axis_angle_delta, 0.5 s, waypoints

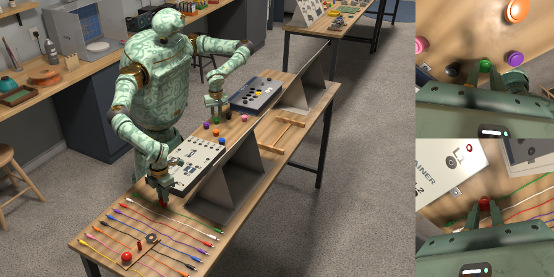R 555 -596 41, 0 -1 -100, 97 -24 0, 23. L 412 3 40, -1 0 -100, -71 -71 1, 23. Base. Camera 1335 -1374 1035, -48 67 -56, 83 55 -5

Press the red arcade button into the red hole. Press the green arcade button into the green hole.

right position: -0.2 1.1 3.3; rotation: 0.05 -0.03 1.00 3.5; gripper: 0.0
left position: 0.0 1.7 3.9; rotation: -0.76 -0.56 0.33 0.1; gripper: 0.0
base: 0.0 0.0 0.0
